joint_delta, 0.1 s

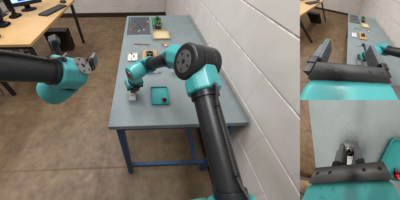R joints -10 59 74 147 -32 17, 759 -7 45, 35 10 -93, 26 -97 0, 21. L joints -20 12 126 25 -40 144, 594 176 376, 98 -13 -14, -13 -99 0, 94. Camera 49 -11 701, 67 -9 -73, -14 -99 0

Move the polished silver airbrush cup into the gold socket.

R499498500502498499494
